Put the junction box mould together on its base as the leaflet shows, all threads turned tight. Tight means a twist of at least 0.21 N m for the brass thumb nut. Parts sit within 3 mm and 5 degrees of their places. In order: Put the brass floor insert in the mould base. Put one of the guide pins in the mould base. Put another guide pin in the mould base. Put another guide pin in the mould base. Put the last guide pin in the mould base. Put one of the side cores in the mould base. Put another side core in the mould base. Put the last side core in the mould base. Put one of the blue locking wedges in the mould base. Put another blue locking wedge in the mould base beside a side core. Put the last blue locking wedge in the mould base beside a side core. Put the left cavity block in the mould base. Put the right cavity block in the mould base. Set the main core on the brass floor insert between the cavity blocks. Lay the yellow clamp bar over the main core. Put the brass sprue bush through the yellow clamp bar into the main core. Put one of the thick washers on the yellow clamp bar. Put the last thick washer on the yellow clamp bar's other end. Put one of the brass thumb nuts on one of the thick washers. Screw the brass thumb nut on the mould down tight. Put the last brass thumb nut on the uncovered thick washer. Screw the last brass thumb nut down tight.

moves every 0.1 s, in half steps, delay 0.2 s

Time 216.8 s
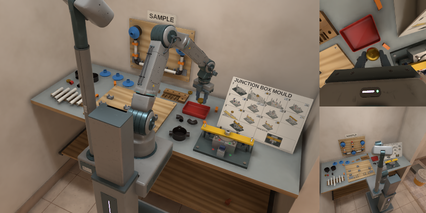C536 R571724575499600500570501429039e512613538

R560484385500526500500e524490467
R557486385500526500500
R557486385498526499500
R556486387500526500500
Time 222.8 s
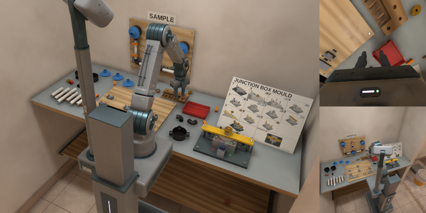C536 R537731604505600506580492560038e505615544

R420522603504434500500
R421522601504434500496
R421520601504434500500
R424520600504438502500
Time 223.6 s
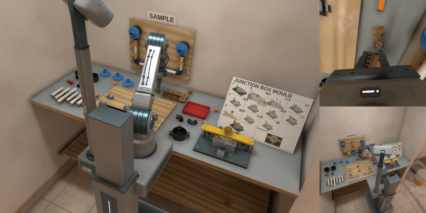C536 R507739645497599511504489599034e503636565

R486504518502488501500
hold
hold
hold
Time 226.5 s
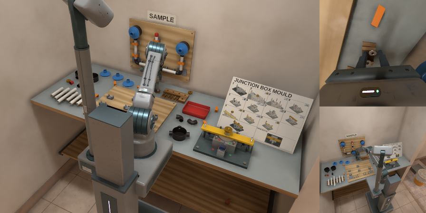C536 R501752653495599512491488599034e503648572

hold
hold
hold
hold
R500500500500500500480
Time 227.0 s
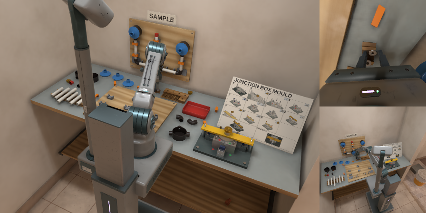C536 R501752653495599512491488599034e503647572

hold
hold
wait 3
R501480498
R502458496
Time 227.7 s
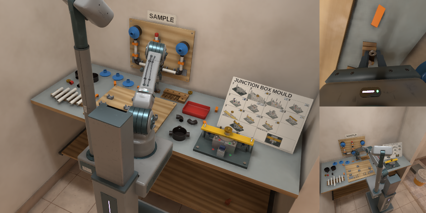C536 R501752653495599512491488599023e503647572

R506430489501502498500
R511418479
R527418456498506495500
R544434428497510492500
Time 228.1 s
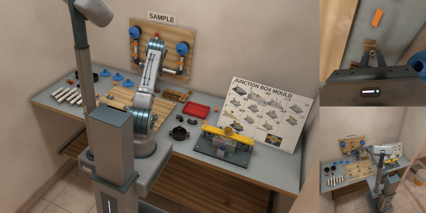C536 R502740651496599512492487599023e503639567

R559458404497514489500
R566476390496514487500
R571486384496516487500
R571488384495516484500
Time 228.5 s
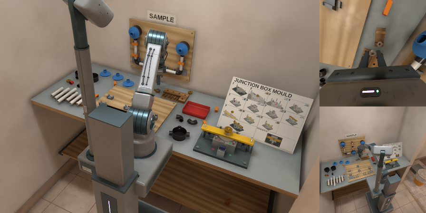C536 R511731636502599511498489599023e503627558

R570488383494516486500
R569488385494516486500
R570486383494516486500
R570486383494516486500
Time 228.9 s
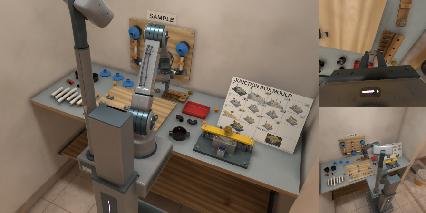C536 R526729610514599507510492599023e502613542

R570486383494516486500
R570488383493518487500
R570488383491518486500
R570488383491516486500e489478456
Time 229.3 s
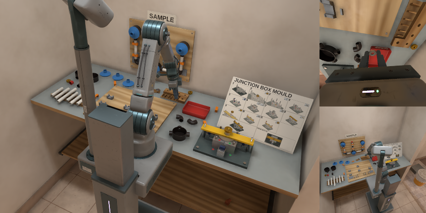C536 R539726586524597501521494598023e501606530

R568486382491516486500
R568486382491516486500
R570486383491516486500
R569488385491516486500
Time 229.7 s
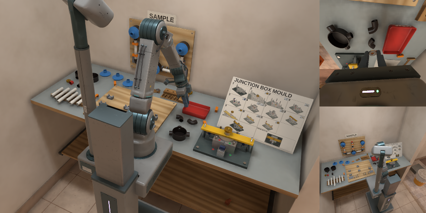C536 R553724562532594492531497595023e499602521

R564494389490516488500
R556500401492514489500
R540514431495510493500
R522522462
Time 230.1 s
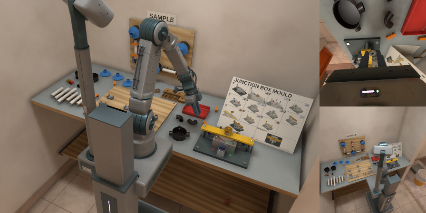C536 R565722539538591483541500591023e501600516

R507520486496502498500
hold
R500500500
hold
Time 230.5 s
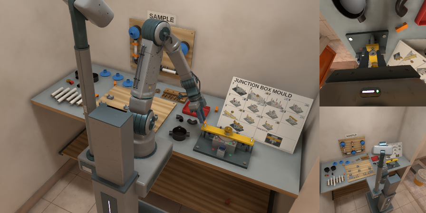C536 R568726534539590480543501590023e502601519

hold
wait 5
R503500499
R506502497
R509502496
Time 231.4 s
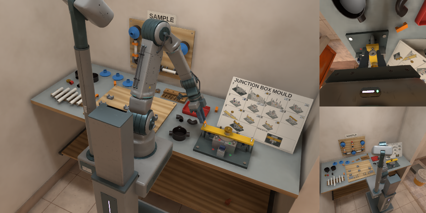C536 R568726534539590480543501590023e502601519

R512504495
R512502495
R512502495
R510502494
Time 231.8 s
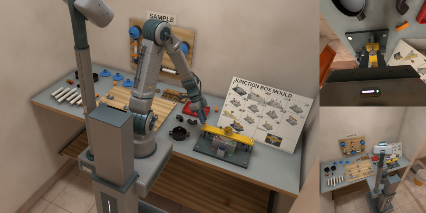C536 R570726533539590480543501590023e504602519

R510504494
R506506497
R503506499
R500508500
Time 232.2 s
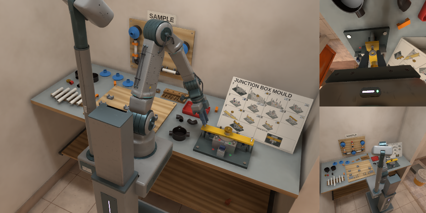C536 R572727532539590480543501590023e505602520

R500510500
R500512500
R500514500
R500514500
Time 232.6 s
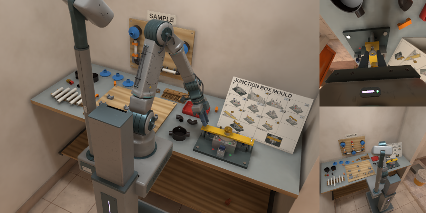C536 R572729532539590480543501590023e506603522

R500512500
R500512500
R500512500
R500512500
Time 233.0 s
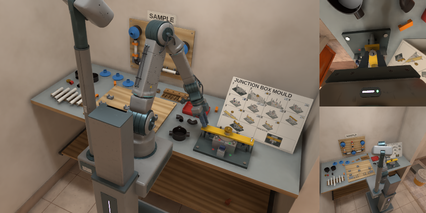C536 R572731532539590480543501590023e506604524

hold
R500500500
hold
hold
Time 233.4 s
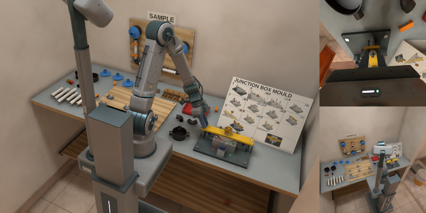C536 R572732532539590481544500590023e506605526

hold
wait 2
R500500500500500500510
R500500500500500500508
hold
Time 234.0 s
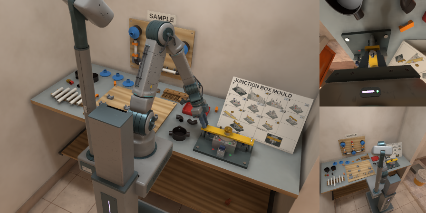C536 R572732532539590480543501590023e507605526

hold
R500490500
R500472500
R494452512502502501500
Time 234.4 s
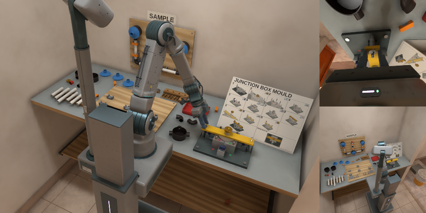C536 R572732532539590480543501590031e506605525

R480442535503508504500
R462456566503516506500
R444486595504522509500
R435512613506526510500
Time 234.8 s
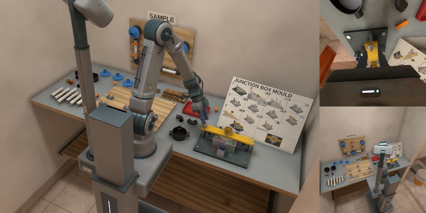C536 R569723537537591480546500589031e503601517

R432522618508528511500
R433522616508528511500
R433522616510526512500
R432522618511526510500
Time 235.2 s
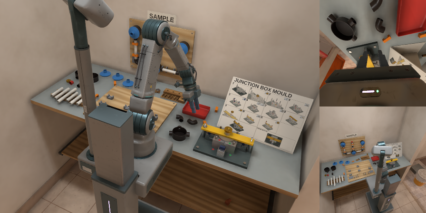C536 R557724559527594479562500579031e502605529

R432520618511526510500
R432520618511528510500
R433520616512528508500e486540562
R433520616512526508500
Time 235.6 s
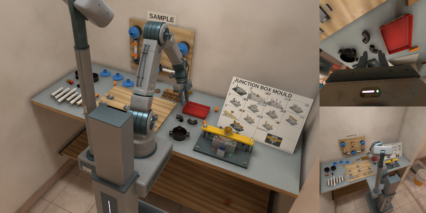C536 R544728583517597481575500566031e502612541

R432520618512526506500
R434520619512528506500
R436520620512528506500
R434520619512526506503
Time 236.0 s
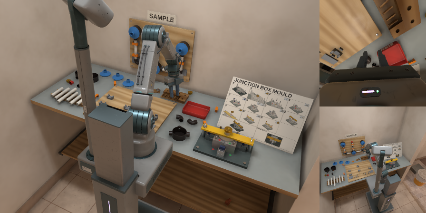C536 R531732607509599486586500550031e499622553

R434520619513526505500
R439520615514526503500
R443518606514524503500
R455514587512520504500
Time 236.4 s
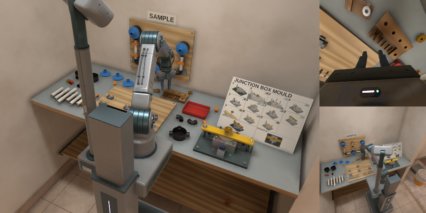C536 R518736631503600493594500533034e495634565

R467510564508514502500
R480506539506508501500
hold
hold
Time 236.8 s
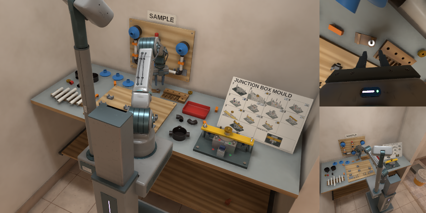C536 R509739647501600499598500521034e493643571

R503498499500500500500
R500500500
hold
R500500500
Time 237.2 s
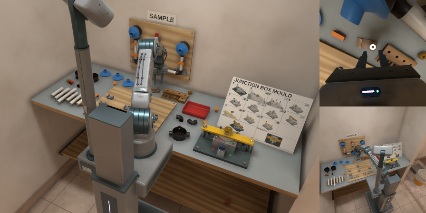C536 R509739648500600500598500520034e493643571

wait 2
R500512500
R500528500500498500500
R502546501500496500500
R502554501500496500500
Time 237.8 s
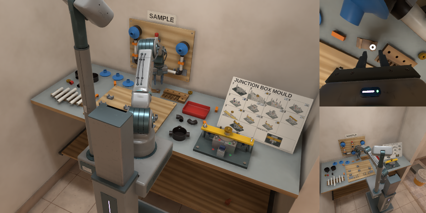C536 R509739648500600500598500520034e493643571

R500548500
R500534500
R500516500
hold
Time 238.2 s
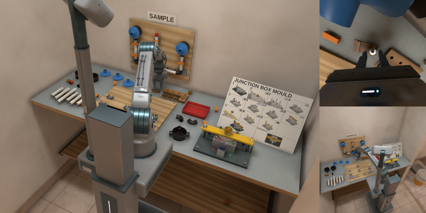C536 R509750649500600500597500522034e493649574

hold
R500500500500500500480
hold
hold
